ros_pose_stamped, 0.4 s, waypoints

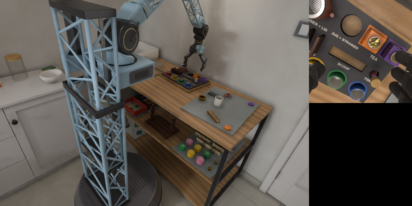R 811 87 926, 0 0 -100, 41 -91 0, 113, tips 0 -73 176, 30 65 178, 0 64 178, -30 65 178. Base. Camera -413 -721 1499, 59 59 -55, 73 -68 5
pose: {position: {x: 0.8107, y: 0.0871, z: 0.9258}, orientation: {x: 0.978, y: 0.210, z: 0.001, w: 0.001}}
gripper: {position: 0.1130}
thumb: {thumb_x: 0.0000, thumb_y: -0.0728, thumb_z: 0.1761}
index: {index_x: 0.0303, index_y: 0.0649, index_z: 0.1776}
middle: {middle_x: 0.0000, middle_y: 0.0636, middle_z: 0.1776}
ring: {ring_x: -0.0303, ring_y: 0.0647, ring_z: 0.1777}
base: {forward: 0.0000, left: 0.0000, turn_left: 0.000}

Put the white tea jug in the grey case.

pose: {position: {x: 0.7650, y: -0.0183, z: 0.9260}, orientation: {x: 0.979, y: 0.206, z: 0.002, w: 0.001}}
gripper: {position: 0.0834}
thumb: {thumb_x: 0.0000, thumb_y: -0.0590, thumb_z: 0.1757}
index: {index_x: 0.0303, index_y: 0.0472, index_z: 0.1778}
middle: {middle_x: 0.0000, middle_y: 0.0456, middle_z: 0.1779}
ring: {ring_x: -0.0303, ring_y: 0.0471, ring_z: 0.1779}
